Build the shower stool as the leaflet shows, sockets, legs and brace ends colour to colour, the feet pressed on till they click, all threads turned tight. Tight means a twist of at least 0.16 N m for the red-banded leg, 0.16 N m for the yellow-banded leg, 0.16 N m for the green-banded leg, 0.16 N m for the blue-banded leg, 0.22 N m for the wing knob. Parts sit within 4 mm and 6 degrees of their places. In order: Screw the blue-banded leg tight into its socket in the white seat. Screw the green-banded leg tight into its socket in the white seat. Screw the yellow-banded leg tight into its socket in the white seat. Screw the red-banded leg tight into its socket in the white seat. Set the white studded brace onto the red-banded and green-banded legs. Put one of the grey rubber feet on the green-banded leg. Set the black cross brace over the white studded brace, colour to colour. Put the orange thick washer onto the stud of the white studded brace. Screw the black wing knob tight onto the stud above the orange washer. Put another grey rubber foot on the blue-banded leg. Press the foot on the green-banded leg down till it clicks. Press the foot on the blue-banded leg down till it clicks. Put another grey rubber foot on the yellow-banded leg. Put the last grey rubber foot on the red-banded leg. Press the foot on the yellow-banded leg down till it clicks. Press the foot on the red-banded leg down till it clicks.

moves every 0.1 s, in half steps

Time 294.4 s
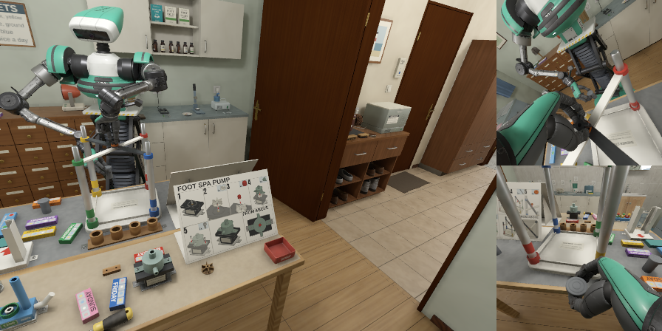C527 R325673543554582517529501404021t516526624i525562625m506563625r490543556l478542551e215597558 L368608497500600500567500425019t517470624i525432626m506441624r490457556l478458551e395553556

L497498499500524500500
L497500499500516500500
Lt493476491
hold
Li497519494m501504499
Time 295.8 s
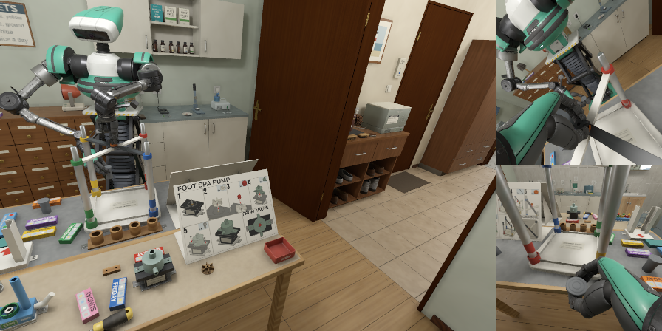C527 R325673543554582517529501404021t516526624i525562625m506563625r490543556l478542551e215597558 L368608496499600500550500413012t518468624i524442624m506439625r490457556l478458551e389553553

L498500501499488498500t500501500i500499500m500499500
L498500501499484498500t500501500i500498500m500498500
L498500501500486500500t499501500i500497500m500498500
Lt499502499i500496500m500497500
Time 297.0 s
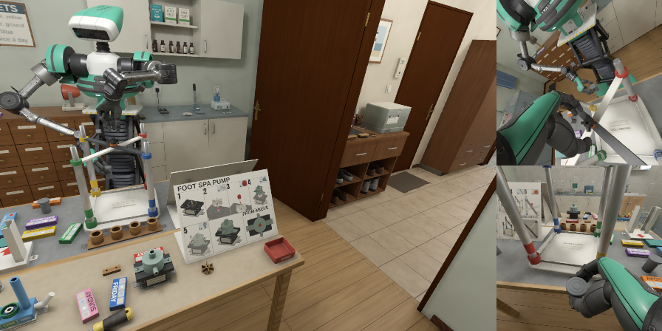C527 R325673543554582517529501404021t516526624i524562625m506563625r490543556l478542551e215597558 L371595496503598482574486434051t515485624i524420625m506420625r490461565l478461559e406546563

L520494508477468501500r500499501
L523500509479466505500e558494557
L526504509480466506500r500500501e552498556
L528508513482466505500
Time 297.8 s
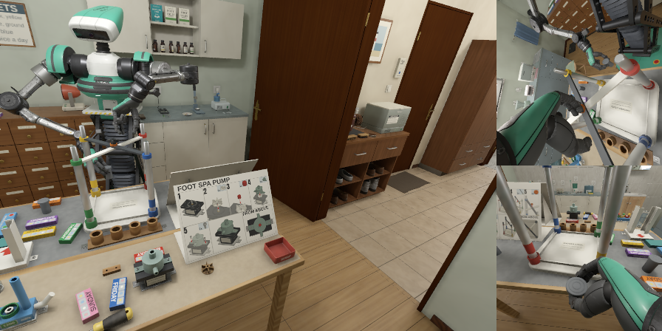C527 R325673542554582517529501404021t516526624i524562625m506563625r490543556l478542551e215597558 L383599500511591460596481482050t515485624i524421625m506420625r490460566l479461560e427548587

L536526517485466510500
L537530519486466512500
L538532518486464512500
L541536518489464512500
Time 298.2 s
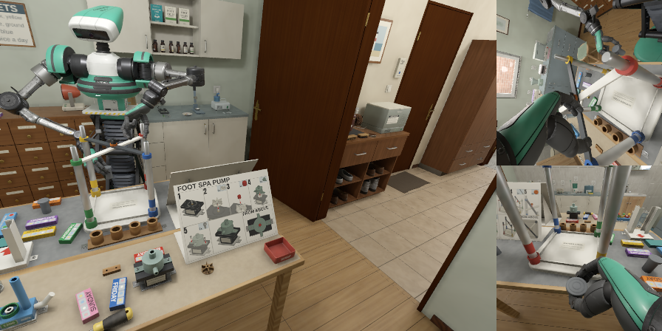C527 R325673543554582517529501404021t516526624i524562625m506563625r490543556l478542551e215597558 L390604503514588455599487505050t515485624i524421625m506420625r490460566l479461560e432551601

L541536518489466512500
L543538517489466512500
L541540518492464513500
L543540517492464513500
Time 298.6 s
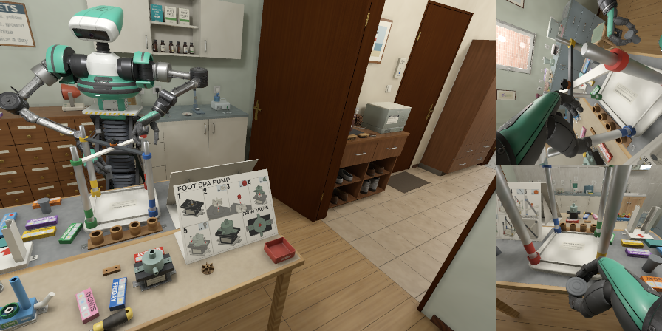C527 R325673543554582517529501404021t516526624i524562625m506563625r490543556l478542551e215597558 L399613507518586453594498533050t515485624i524421625m506420625r490460566l479461560e435554613

L542542515493464512500
L542544515495464511500
L541542514496464512500
L542542513496464512500
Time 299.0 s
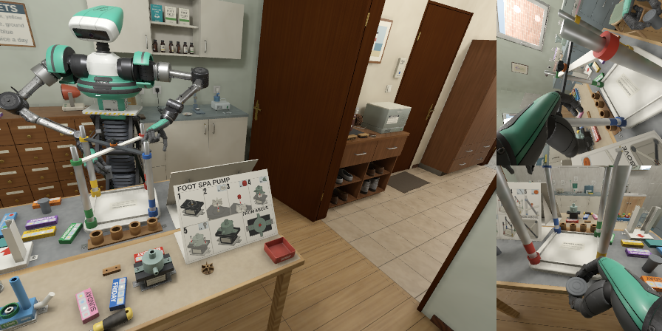C527 R325673543554582517529501404021t516526624i524562625m506563625r490543556l478542551e215597558 L408622510523587455582507556050t515485624i524421625m506420625r490460566l479461560e435555620

L542542513498462511500
L542544513498462508500
L541542511500462507500
L541542511501462509500
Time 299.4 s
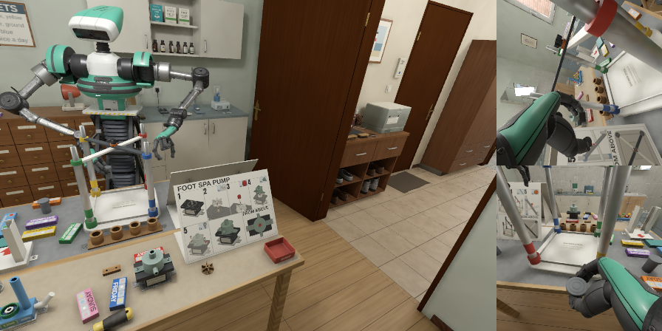C527 R325673543554582517529501404021t516526624i524562625m506563625r490543556l478542551e215597558 L416630513528588461566512574050t515485624i524421625m506420625r490460566l479461560e435556623

L540542509501462509500
L541542511502462506500
L540540509502460503500
L540538509504460502500
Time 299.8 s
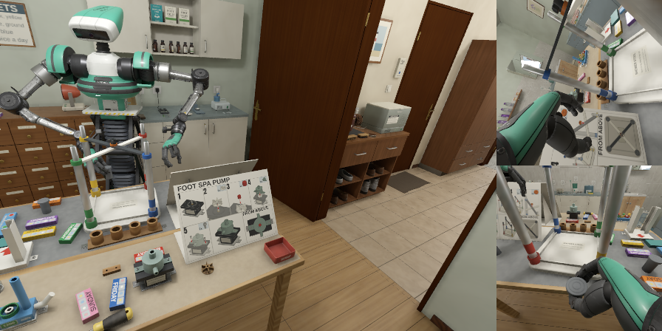C527 R325673543554582517529501404021t516526624i524562625m506563625r490543556l478542551e215597558 L425639515533590471543513589050t515485624i524421625m506420625r490460566l479461560e435558622

L539538508504460499500
L540536509504460499500e499510477
L540536509505460497500e499508477
L540534509506462494500e498510475
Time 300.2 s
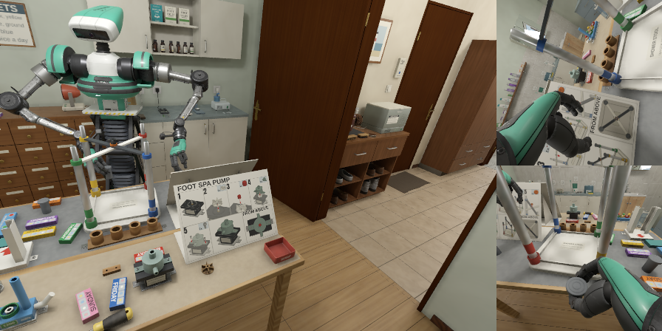C527 R325673543554582517529501404021t516526624i524562625m506563625r490543556l478542551e215597558 L435648518541590486513509599050t515485624i524421625m506420625r490460566l479461560e435560618

L537538511507462493500
L537536511510464491500
L532532512512468489500
L527526511510474491500
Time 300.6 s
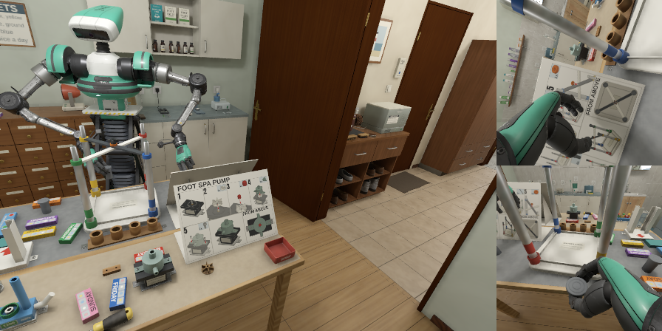C527 R325673543554582517529501404021t516526624i524562625m506563625r490543556l478542551e215597558 L441654521547588501492503600050t515485624i524421625m506420625r490460566l479461560e434563612

L517516508507480493500
L508508504
hold
hold
hold
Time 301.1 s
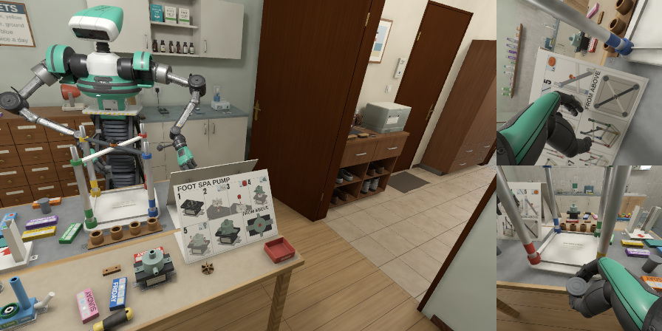C527 R325673543554582517529501404021t516526624i524562625m506563625r490543556l478542551e215597558 L444656522550586508483500599050t515485624i524421625m506420625r490460566l479461560e433565609

B499500503
B494498515
B487496533
L499496503500500500500 B479493550
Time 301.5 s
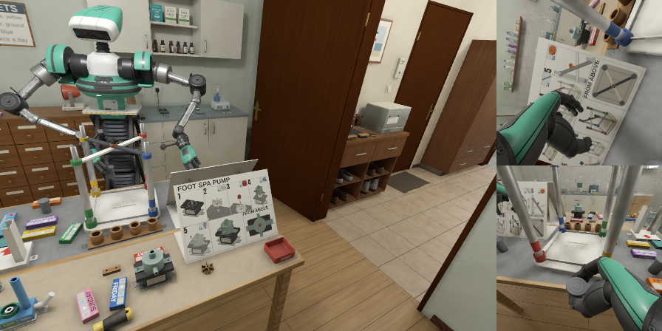C527 R328674546553582521535501406021t516526624i524562625m506563625r490543556l478542551e216597556 L448657533549586512477500597050t515485624i524421625m506420625r490460566l479461560e432565617

L497494507 B474491561
B471490567
B472490568
B475491562
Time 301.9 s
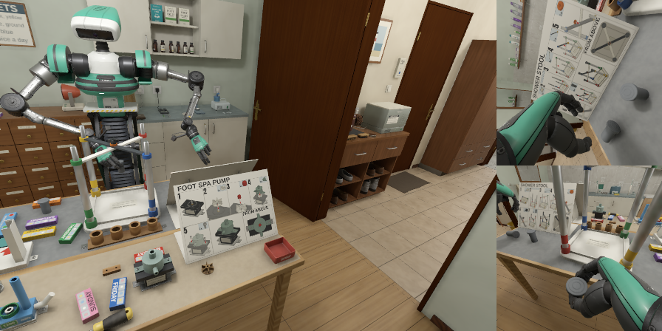C527 R333673561549582529550500413021t516526624i524562625m506563625r490543556l478542551e222597551 L453656568546587519462500592050t515485624i524421625m506420625r490460566l479461560e423565650

Rm500496499 B480493550
B486496535
B493498517
hold
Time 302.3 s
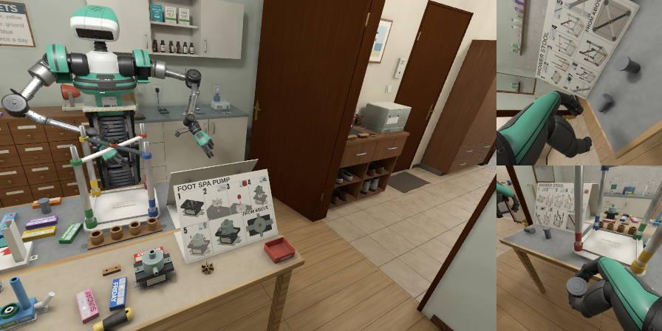C527 R335673570546582534559500419022t515527624i524563625m506564625r490543556l478542551e227597548 L454656589544587524452501588050t515485624i524421625m506420625r490460566l479461560e415565668

hold
hold
hold
hold
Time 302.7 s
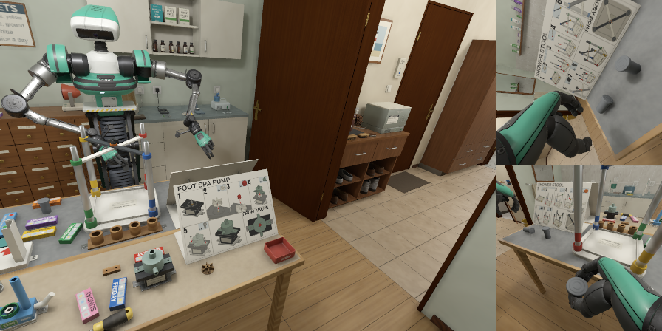C527 R335673569546582534559501419022t515527624i524563625m506564625r490543556l478542551e226597548 L454656588544587524452500588050t515485624i524421625m506420625r490460566l479461560e416565667

L513524479t500503500i500498500m500498500
L525550454i500497500m500497500
L531566438m500498500
L532564437
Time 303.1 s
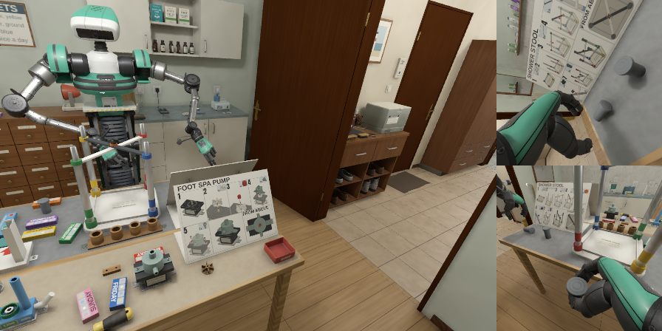C527 R335673569546582534559501419022t515527624i524563625m506564625r490543556l478542551e226597548 L459666580544586524452500588055t515488624i524418625m506418625r490460566l479461560e415571657

L532564440
L529558447
L518536466
L507512486
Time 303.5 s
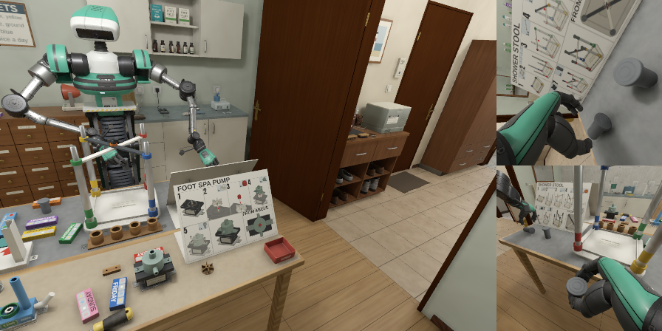C527 R335673569546582534559501419022t515527624i524563625m506564625r490543556l478542551e226597548 L465676571544586524452500588055t515488624i524418625m506418625r490460566l479461560e411580643

hold
hold
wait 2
L500500500
L501502502
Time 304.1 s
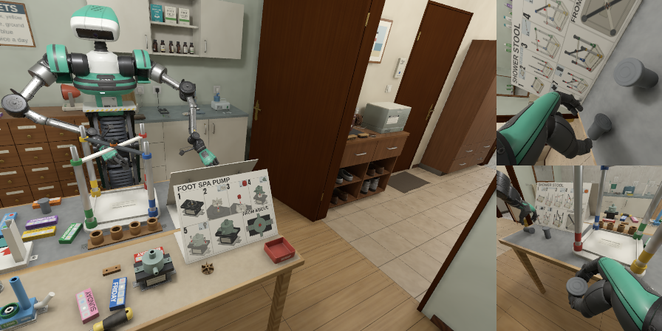C527 R335673569546582534559501419022t515527624i524563625m506564625r490543556l478542551e226597548 L465676571544586524452500588055t515488624i524418625m506418625r490460566l479461560e411580642

hold
hold
hold
L504522502
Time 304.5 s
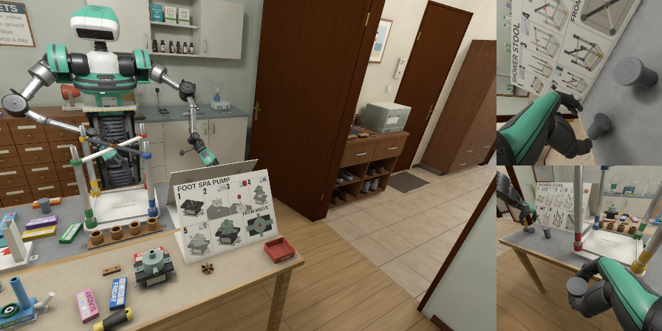C527 R335673569546582534559501419022t515527624i524563625m506564625r490543556l478542551e226597548 L465676571544586524452500588055t515488624i524418625m506418625r490460566l479461560e411580642

L511544505
L512556507
Rm500494498 L512552507
L508544504
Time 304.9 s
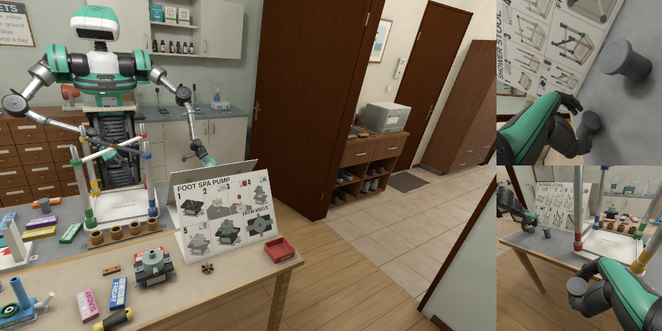C527 R335673569546582534559501419022t515527624i524563625m506563625r490543556l478542551e226597548 L467687572544586524452500588055t515488624i524418625m506418625r490460566l479461560e406587637

L507530503
L504514502
hold
hold
hold
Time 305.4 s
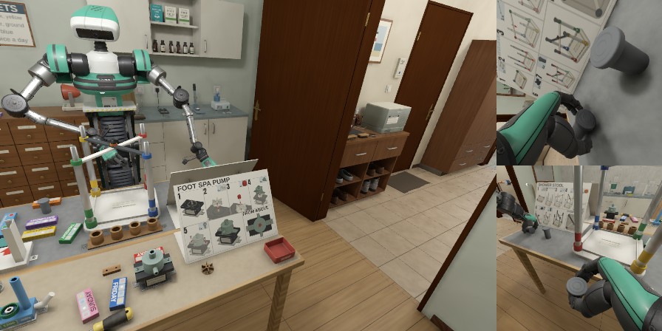C527 R335673569546582534559501419022t515527624i524563625m506563625r490543556l478542551e226597548 L468690572544586524452500588055t515488624i524418625m506418625r490460566l479461560e403590635

R505484487493506500500 L498500501t500494500i500505500m500505500
R511466473484512501500
R516446460477520501500 Li500505500m500505500
R522434451472524502500 L500500500t500496500i500505500m500505500
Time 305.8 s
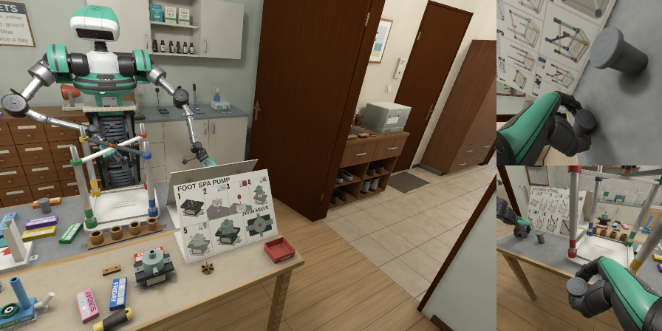C527 R336669565547585525554495416022t515527624i524563625m506563625r490543556l478542551e227597547 L468690572544586524452500588046t515483624i524422626m506422625r490460566l479461560e403590635

R524422443472528502500t502515496e524496489 Li500505500m500505500
R525414440476530500500t502517495i498491497m500493497e530494484 Lt500497500i500505500m500505500
R523406438477532498500t502519494i498490497m500492497e532494486 Lt500497500i500506500m500505500e501494494
R521406442482532498500t502520494e535498488 Lt500497500i500506500m500505500
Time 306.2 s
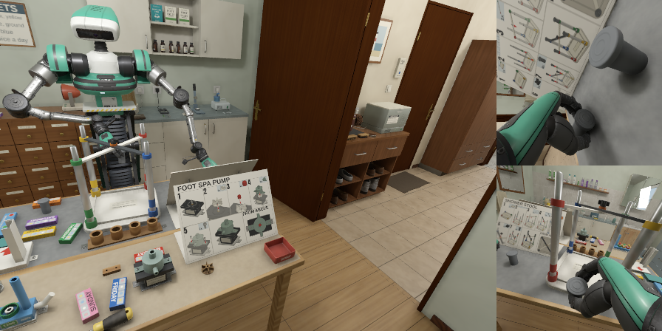C527 R342650551549587497534477409021t516527624i524563625m506563625r490543556l478542551e232596545 L468691573544586524452500588035t515479624i524429626m506429625r490460566l479461560e403590634

R520402443486534497500t502519494e537494487 Lt500497500i500506500m500505500
R516402446488534496500e540494488 Lt500496500i500506500m500505500
R515400447489534495500e540492488 Lt500501500i500501500m500501500
R514402445494534494500e543490488 Lt500493499i499503499m500503499r500500499l500500499
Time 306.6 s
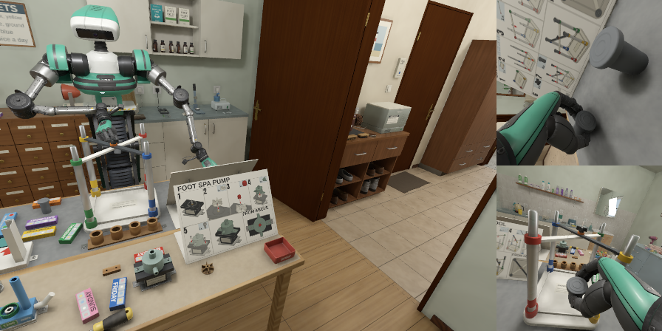C527 R345630538548585477511469406020t516528624i524563625m506563625r490543556l478542551e240594542 L468690572544586524452500588029t515478624i524435626m506434626r490460566l479461560e403590634

R514404442498534494500e546486486 Lt501484496i499506497m500506497r500500497l500500497
R512404439502534492500e546482486 Lt502479494i499509497m499508496l501500497
R510408433503534491500e546482486 Lt502481495r500500497
R511412427506536491500e547480488 L500496500t501482495i499510497m500509497r500500497l501499497
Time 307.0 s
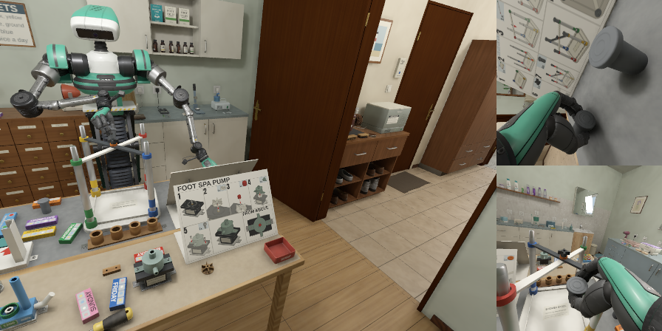C527 R347611525546582467486469406020t516528624i524563625m506563625r490543556l478542551e249591539 L468691572544586524452500588024t516474623i524435625m506435624r490460563l479461557e403590634

R511420420510536491500e550476488 L500480500t501483496
R514424413512536489500e548472489 L500462500r500500497l500500498
R512434407512536489500e549470491 L500442500i498509498m499508497r500499497l500500498
R513442402515536490500e550468492 L498428497496498501500
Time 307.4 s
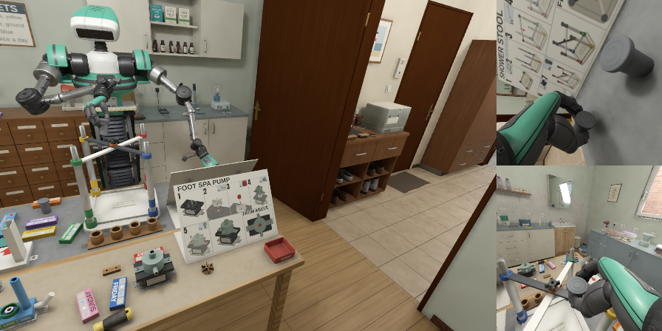C527 R350595507542582462460479411020t516528624i524563625m506563625r490543556l478542551e259586537 L468684572545586524452500588022t515473624i524437625m507436624r490460559l479460554e408584638

R512452396515534490500e552466494 L491420487484494501500
R511460391515534490500t501518495i498489497m499491497e553462496 L482418476472490502500r500499498l500499498
R510468390514534488500e555458499 L475414466466488504500
R506474387512532489500e556452501 L470414460465486505500
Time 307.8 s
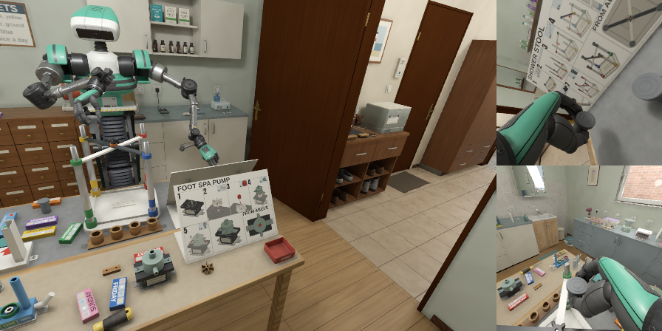C527 R352587485539584462439493421020t516528624i524562626m506563625r490543556l478542551e270578536 L464667568542590512447514584022t515473624i523437625m506436624r490459557l478459551e413576648

R502478385509526492500e550448502 L469412454465486505500r499499499l500499499
R498484386508518494500 L466412450466486506500
R491494393508508494500 L464412447468486507500
R486504408509502496500 L461414446471484507500
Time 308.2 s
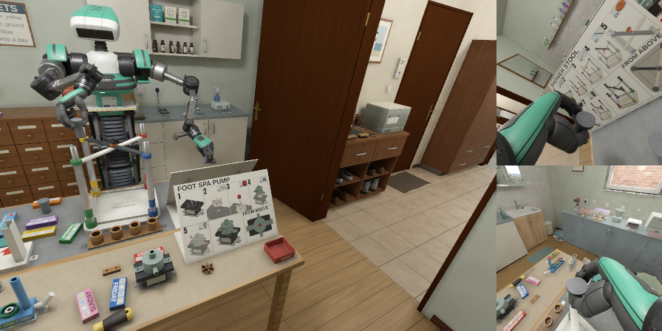C527 R352584463537585464428502430020t516527624i524562626m505562625r490543556l478542551e280567537 L457649557539592493438531572022t515473624i523437625m506436624r490458556l478458551e414572653

R488514443 L460416445472484509500
R495520479 L459418443472486509500
R498516497 L461420442473486511500
L460420440475486510500e500492468
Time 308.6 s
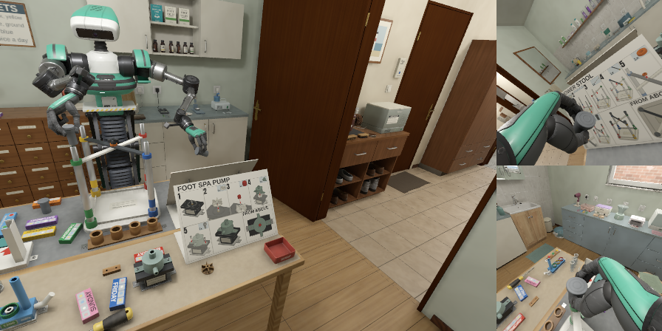C527 R350588455538586466428504431020t516527624i524562626m505562625r490543556l478542551e282565537 L449632545534592479429540558022t515473624i523437625m506436624r490458556l478458551e415571650

L459420439476486511500e500490464
Rt500519494m500493496 L456422438476486511500e496494459
L457424437476484514500e493496454
L456426435476484514500e490496449
